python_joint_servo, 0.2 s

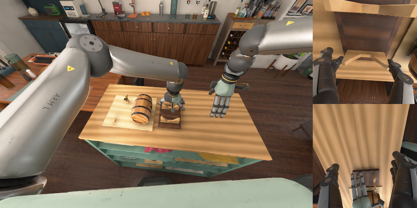R joints -37 135 32 116 -61 25 -22, 479 -322 174, 0 0 -100, -99 17 0, 126, tips 0 -75 145, 23 74 147, 0 74 147, -23 74 147. L joints 105 -11 -119 76 -59 8 80, 567 -124 62, 24 -5 -97, 18 98 -1, 104, tips 0 64 146, 23 -82 144, 0 -58 147, -23 -82 144. Torso joints 756. Base. Camera 132 -7 607, 63 -4 -77, -6 -100 0
right.servo_j([-0.645, 2.358, 0.554, 2.020, -1.064, 0.428, -0.379])
right.gripper.move(0.126)
right.move_thumb(0.000, -0.075, 0.145)
right.move_index(0.023, 0.074, 0.147)
right.move_middle(0.000, 0.074, 0.147)
right.move_ring(-0.023, 0.074, 0.147)
left.servo_j([1.829, -0.198, -2.070, 1.326, -1.031, 0.134, 1.389])
left.gripper.move(0.104)
left.move_thumb(0.000, 0.064, 0.146)
left.move_index(0.023, -0.082, 0.144)
left.move_middle(0.000, -0.058, 0.147)
left.move_ring(-0.023, -0.082, 0.144)
torso.move(0.756)
base.move(0.000, 0.000, 0.000)

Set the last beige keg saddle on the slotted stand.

left.servo_j([1.828, -0.197, -2.071, 1.325, -1.029, 0.133, 1.388])
left.move_thumb(0.000, 0.069, 0.147)
left.move_index(0.023, -0.075, 0.146)
left.move_middle(0.000, -0.064, 0.149)
left.move_ring(-0.023, -0.076, 0.146)
